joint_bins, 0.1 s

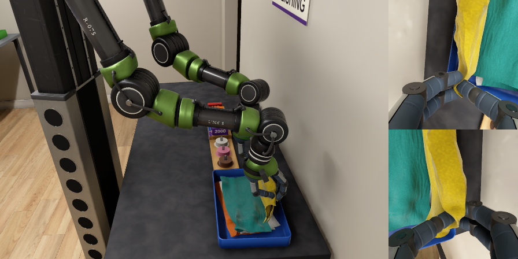R joints -5 15 68 -2 -98 -14, 569 -165 109, 38 16 -91, 87 28 41, 0, tips 0 -5 141, 12 7 144, -12 9 145. L joints -27 13 70 14 -93 42, 521 7 112, 40 6 -91, -87 -28 -40, 0, tips 0 12 142, 12 3 144, -12 1 143. Torso joints 837. Base. Camera 525 -880 737, -21 84 -50, 98 22 -5

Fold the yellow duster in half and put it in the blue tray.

128 126 127 127 131 126 0 128 128 128 128 128 128 128 128 128 127 128 125 129 130 131 0 128 128 128 128 128 128 128 128 128 128 128 128 128
